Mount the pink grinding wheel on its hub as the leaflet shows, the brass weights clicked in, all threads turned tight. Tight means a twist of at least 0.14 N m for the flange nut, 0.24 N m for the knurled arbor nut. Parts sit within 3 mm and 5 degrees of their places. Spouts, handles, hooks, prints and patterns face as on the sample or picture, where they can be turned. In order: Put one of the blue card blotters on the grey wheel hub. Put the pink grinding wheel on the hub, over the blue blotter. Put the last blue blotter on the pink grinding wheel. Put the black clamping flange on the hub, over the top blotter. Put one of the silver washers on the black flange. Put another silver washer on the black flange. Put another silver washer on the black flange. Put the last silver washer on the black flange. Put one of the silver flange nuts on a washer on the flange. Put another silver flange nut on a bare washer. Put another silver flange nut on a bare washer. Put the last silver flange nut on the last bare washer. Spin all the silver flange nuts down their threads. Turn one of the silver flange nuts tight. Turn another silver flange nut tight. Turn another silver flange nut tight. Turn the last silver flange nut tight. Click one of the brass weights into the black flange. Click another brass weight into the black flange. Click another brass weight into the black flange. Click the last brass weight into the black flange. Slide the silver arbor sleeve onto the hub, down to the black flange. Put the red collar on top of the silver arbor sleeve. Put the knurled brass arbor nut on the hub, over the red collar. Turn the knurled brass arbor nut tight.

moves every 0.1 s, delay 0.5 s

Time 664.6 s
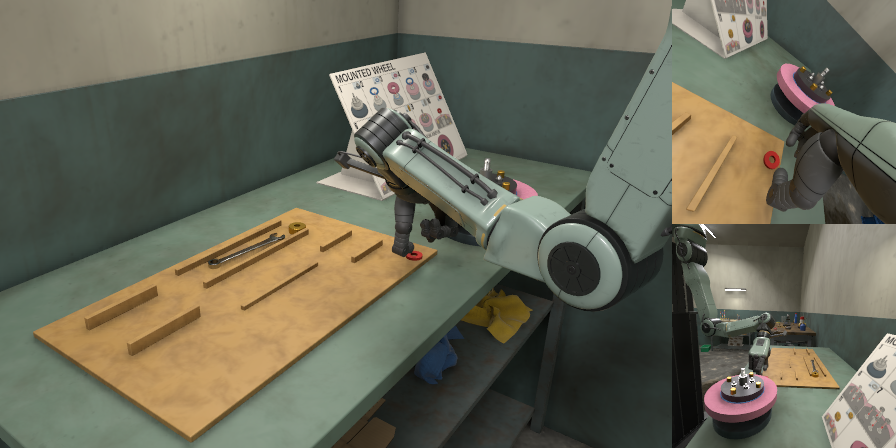C524 R539616483502600501572498570025t522525628i522588630m507552589r487548580e572572391

Rt500499500r500500501
hold
R499502501
R498505503500499500500
R496509503
R496512503501500500500
R497510503
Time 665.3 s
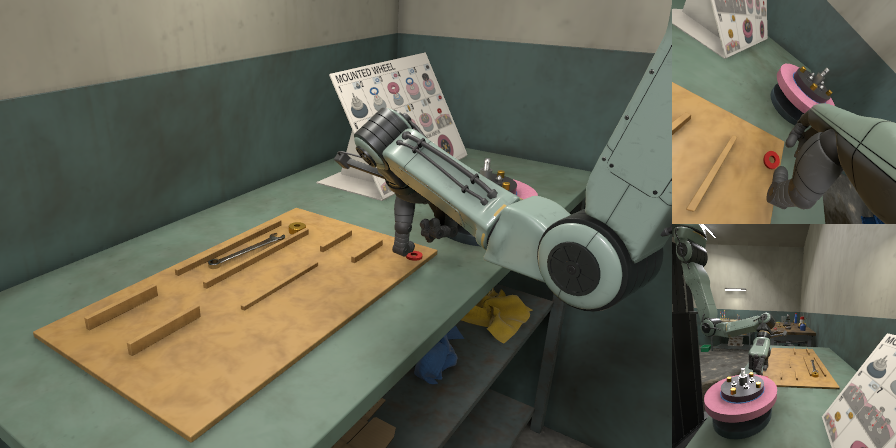C524 R539616483502600501572498570022t522527628i522586630m508552589r487548579e572572391

R499506501
R500503500
hold
hold
